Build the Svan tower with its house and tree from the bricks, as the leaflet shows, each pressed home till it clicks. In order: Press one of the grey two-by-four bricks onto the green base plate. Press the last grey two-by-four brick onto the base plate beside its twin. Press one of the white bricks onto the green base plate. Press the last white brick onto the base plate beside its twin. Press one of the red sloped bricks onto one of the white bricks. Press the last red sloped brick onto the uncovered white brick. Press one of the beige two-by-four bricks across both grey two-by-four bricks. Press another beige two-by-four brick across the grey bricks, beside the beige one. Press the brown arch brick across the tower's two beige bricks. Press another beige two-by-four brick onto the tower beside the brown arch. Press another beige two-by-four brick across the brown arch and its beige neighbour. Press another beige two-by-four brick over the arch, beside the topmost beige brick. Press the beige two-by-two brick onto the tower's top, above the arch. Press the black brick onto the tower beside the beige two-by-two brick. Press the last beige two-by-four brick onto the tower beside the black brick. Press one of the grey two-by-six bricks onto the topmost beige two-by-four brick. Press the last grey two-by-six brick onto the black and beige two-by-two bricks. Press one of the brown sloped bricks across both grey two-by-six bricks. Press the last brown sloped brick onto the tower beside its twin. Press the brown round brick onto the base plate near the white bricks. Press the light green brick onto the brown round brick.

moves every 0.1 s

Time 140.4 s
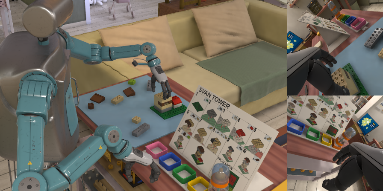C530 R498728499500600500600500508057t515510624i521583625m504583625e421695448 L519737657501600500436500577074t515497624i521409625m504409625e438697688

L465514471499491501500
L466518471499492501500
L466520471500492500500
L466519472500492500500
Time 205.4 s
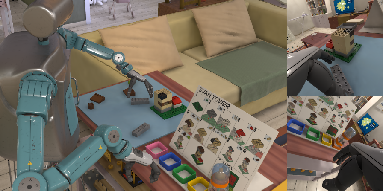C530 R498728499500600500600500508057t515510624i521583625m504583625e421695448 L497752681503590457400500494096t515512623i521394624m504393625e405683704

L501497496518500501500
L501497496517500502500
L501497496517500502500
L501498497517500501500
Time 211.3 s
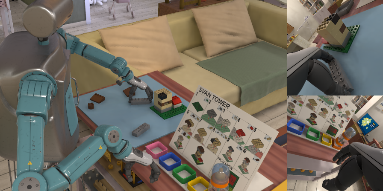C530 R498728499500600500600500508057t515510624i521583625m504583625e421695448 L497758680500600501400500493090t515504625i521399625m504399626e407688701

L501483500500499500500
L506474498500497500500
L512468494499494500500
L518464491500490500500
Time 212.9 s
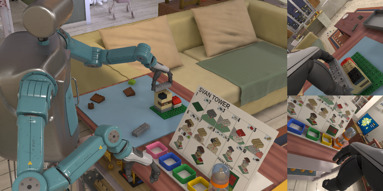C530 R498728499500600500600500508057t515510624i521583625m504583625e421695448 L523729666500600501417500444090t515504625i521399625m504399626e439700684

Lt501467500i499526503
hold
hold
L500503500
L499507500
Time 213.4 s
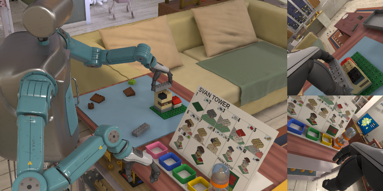C530 R498728499500600500600500508057t515510624i521583625m504583625e421695448 L523730667500600501417500445091t515504624i521399625m504399626e439700685

L499507500
L500505500
L500503500
hold
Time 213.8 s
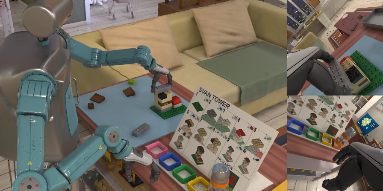C530 R498728499500600500600500508057t515510624i521583625m504583625e421695448 L523732667500600501417500445091t514504624i521399625m504399626e438701684

L500502500
hold
L500502499500500501500
hold
hold
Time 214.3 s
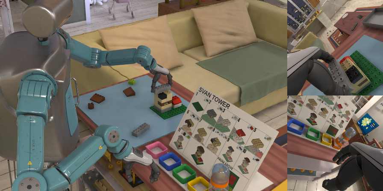C530 R498728499500600500600500508057t515510624i521583625m504583625e421695448 L523732666500600501417500444091t514504624i521399625m504399626e439701684

L499508500
L499513500
L499517500
L500518500
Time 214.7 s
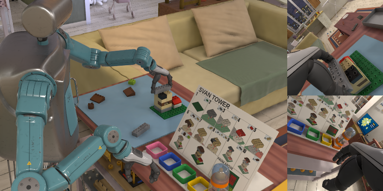C530 R498728499500600500600500508057t515510624i521583625m504583625e421695448 L523733666501600501417501444091t514505624i521399625m504399626e438702684

L499517500t503464500i500523503
L499516500
L499512500
L499507500e499499502
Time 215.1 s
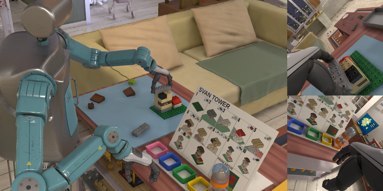C530 R498728499500600500600500508057t515510624i521583625m504583625e421695448 L523733666500600501417501444091t513505624i521399625m504399626e438702684

L499507500e499498502
hold
hold
hold
L499505500t501482502i500512502m500504500
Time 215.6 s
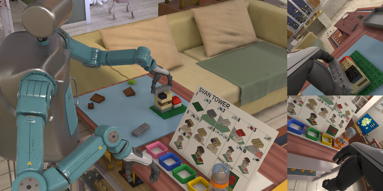C530 R498728499500600500600500508057t515510624i521583625m504583625e421695448 L523733667500600501417501444091t514505624i521399625m504399626e438701684

L499504500t499500500i500501500m500501500
L499503500t500501500i500499500m500499500
Lt500501500i500499500m500499500
L499502499t500501500i500499500m500498500
L500500500t500502500i500499500m500498500
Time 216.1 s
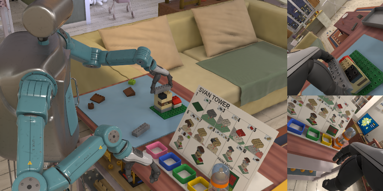C530 R498728499500600500600500508057t515510624i521583625m504583625e421695448 L523733666500600501417500444096t514507624i521395624m504397625e438701685

L500499500t501505499i500498500m500498500
L500496500m500498500
L500489499
L499482497500499500500
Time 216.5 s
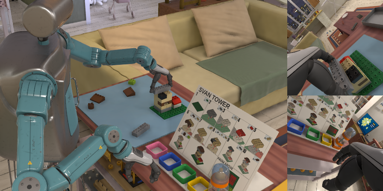C530 R498728499500600500600500508057t515510624i521583625m504583625e421695448 L523731666499600501417500445096t514512623i521395624m504394626e439700685

L493483486500497500500
L487488472500495500500i500499500
L482494461500494500500
L480500456500492500500
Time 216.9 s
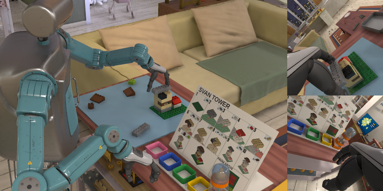C530 R498728499500600500600500508057t515510624i521583625m504583625e421695448 L518726656500600501420500439096t515512623i521395624m504394626e442702681

L479510455500492500500
L480520457500493500500
L481527460500493500500e501519476
L482529461500494500500e502514479
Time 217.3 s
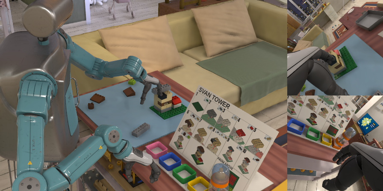C530 R498728499500600500600500508057t515510624i521583625m504583625e421695448 L509733638500600501428501431096t515512623i521394624m504394626e443710670

L483529460499494500500e514495493
L483528462499494500500e526478502
L484526468500494500500e529476500
L486524473500495501500e524483492
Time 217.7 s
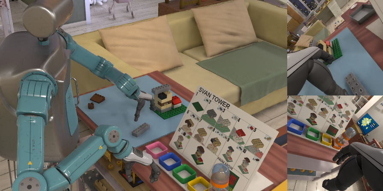C530 R498728499500600500600500508057t515510624i521583625m504583625e421695448 L502745623501600501434501425096t515512623i521394624m504394626e452705668

L489518478499496501500e517491489
L492513484499497500500e511496490
L496507492e506498494
L499502497
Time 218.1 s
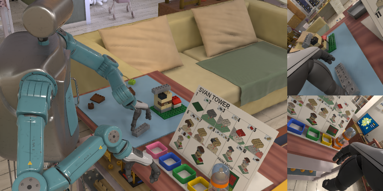C530 R498728499500600500600500508057t515510624i521583625m504583625e421695448 L498751616501600501437501422096t515512623i521394624m504394626e457703664

hold
hold
hold
hold
L500509500
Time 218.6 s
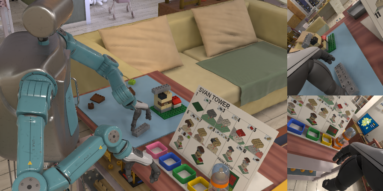C530 R498728499500600500600500508057t515510624i521583625m504583625e421695448 L498751616501600500437500422096t515512623i521394624m504394626e457703664

L500517500500499501500
L500519500
L500515500
L500509500
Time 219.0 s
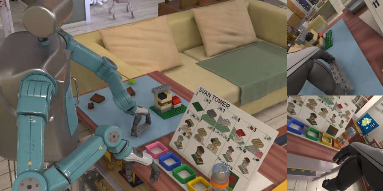C530 R498728499500600500600500508057t515510624i521583625m504583625e421695448 L498758616499600500438500422096t515512623i521394624m504394626e455705663

L500504500
hold
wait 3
Lt500490502i500508501m500504500
Lm500510500
